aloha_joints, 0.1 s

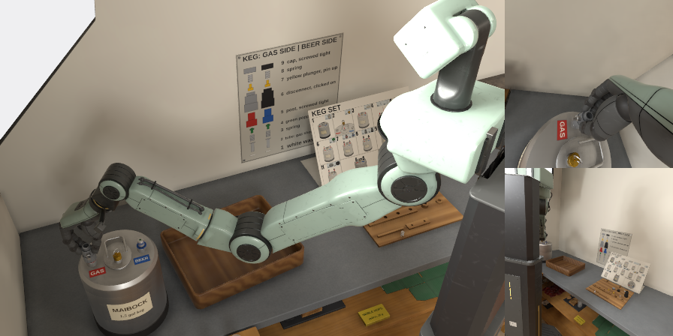R joints -29 46 73 -1 -82 2, 736 383 1063, 0 1 -100, 89 46 0, 18, tips 19 35 149, 31 73 150, 8 71 150, -13 51 67. Torso joints 699. Base. Camera -234 819 2115, 51 -58 -64, -76 -64 -3
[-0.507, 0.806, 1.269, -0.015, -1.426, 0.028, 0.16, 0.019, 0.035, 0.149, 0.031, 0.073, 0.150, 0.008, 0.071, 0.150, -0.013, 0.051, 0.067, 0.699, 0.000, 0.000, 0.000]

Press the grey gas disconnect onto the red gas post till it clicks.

[-0.507, 0.800, 1.244, -0.015, -1.403, 0.028, 0.03, 0.023, 0.055, 0.143, 0.029, 0.059, 0.145, 0.008, 0.063, 0.147, -0.013, 0.051, 0.068, 0.698, 0.000, 0.000, 0.000]
